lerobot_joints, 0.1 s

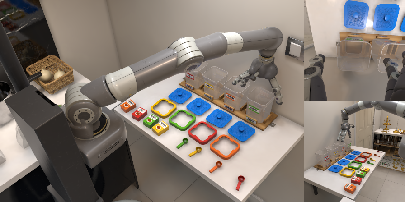R joints 33 70 30 43 -54 85 -127, 758 -286 165, 0 0 -100, 1 100 0, 152, tips 0 -91 176, 30 120 161, 0 90 178, -30 122 160. Torso joints 907. Camera -301 -829 1193, 46 58 -67, 71 -70 -11
{"j1.pos": 32.8, "j2.pos": 70.2, "j3.pos": 29.5, "j4.pos": 43.1, "j5.pos": -53.8, "j6.pos": 85.4, "j7.pos": -126.6, "grip.pos": 100, "thumb_x.pos": 0.0, "thumb_y.pos": -90.9, "thumb_z.pos": 176.3, "index_x.pos": 30.3, "index_y.pos": 119.6, "index_z.pos": 160.8, "middle_x.pos": 0.0, "middle_y.pos": 90.5, "middle_z.pos": 178.0, "ring_x.pos": -30.3, "ring_y.pos": 121.7, "ring_z.pos": 159.7, "t1.pos": 907.1}

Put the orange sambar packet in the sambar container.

{"j1.pos": 32.9, "j2.pos": 70.0, "j3.pos": 29.5, "j4.pos": 43.5, "j5.pos": -53.7, "j6.pos": 85.2, "j7.pos": -126.4, "grip.pos": 100, "thumb_x.pos": 0.0, "thumb_y.pos": -90.0, "thumb_z.pos": 176.0, "index_x.pos": 30.3, "index_y.pos": 125.0, "index_z.pos": 156.7, "middle_x.pos": 0.0, "middle_y.pos": 88.6, "middle_z.pos": 178.2, "ring_x.pos": -30.3, "ring_y.pos": 124.8, "ring_z.pos": 156.8, "t1.pos": 907.1}
